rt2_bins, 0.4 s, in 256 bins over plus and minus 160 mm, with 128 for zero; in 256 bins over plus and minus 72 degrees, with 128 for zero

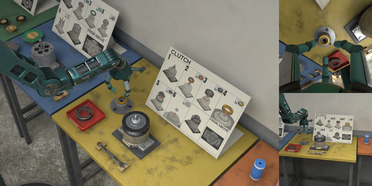R 532 239 934, 0 0 -100, -63 -77 0, 57, tips 0 -39 152, 31 18 152, -31 18 152. Camera 443 -976 2177, 10 69 -72, 99 -14 0

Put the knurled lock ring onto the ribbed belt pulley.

0 127 132 97 128 128 127 147 128 128 128 128 128 128 128 128 128
